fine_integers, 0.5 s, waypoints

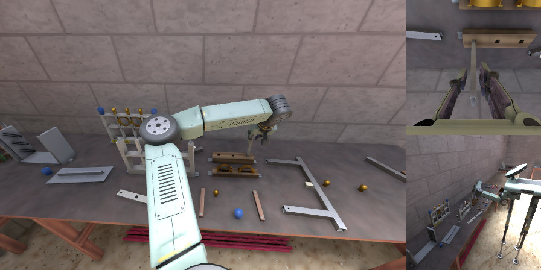R 794 -199 176, 54 1 -84, -1 100 0, 26. Base. Head 4 35. Camera 244 6 559, 82 6 -57, 7 -100 0
79406,-19884,17647,-183,25736,27,2612,0,0,0,719,6024

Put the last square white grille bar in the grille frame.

81506,-19844,16626,-248,25780,40,1870,3,-24,-1,712,6028
